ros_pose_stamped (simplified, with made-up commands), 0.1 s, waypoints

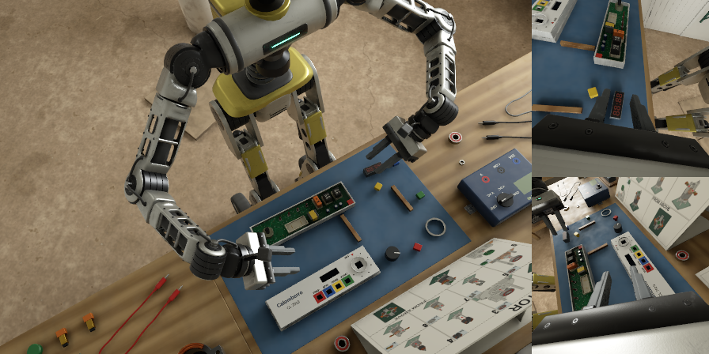R 500 -238 982, 24 73 -64, 95 -32 -1, 34. L 371 102 901, -10 -74 -67, -99 14 0, 36. Base. Camera 767 -363 1958, -43 17 -89, 51 86 -9
right_pose: {position: {x: 0.5000, y: -0.2384, z: 0.9818}, orientation: {x: -0.735, y: -0.527, z: -0.344, w: 0.251}}
right_gripper: {position: 0.0336}
left_pose: {position: {x: 0.3706, y: 0.1023, z: 0.9008}, orientation: {x: 0.600, y: -0.688, z: 0.269, w: 0.308}}
left_gripper: {position: 0.0360}
base: {forward: 0.0000, left: 0.0000, turn_left: 0.000}

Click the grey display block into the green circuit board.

right_pose: {position: {x: 0.5135, y: -0.2555, z: 0.9811}, orientation: {x: -0.743, y: -0.519, z: -0.344, w: 0.244}}
left_pose: {position: {x: 0.3707, y: 0.1026, z: 0.8990}, orientation: {x: 0.599, y: -0.688, z: 0.269, w: 0.308}}
base: {forward: -0.0004, left: 0.0001, turn_left: 0.000}
